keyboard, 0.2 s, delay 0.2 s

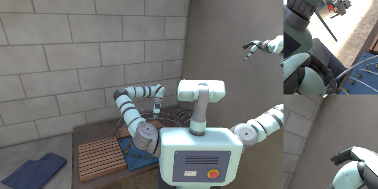R 601 139 920, -34 70 63, 29 -55 78, 81, tips 13 -10 103, 18 89 104, 3 90 105. L 81 585 909, -15 98 8, -1 -9 100, 0, tips 15 -33 90, 16 -44 92, 6 -37 54. Base. Camera 827, 0 40 92, 100 0 0

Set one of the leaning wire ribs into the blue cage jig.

L> d7 f20 s4 q7
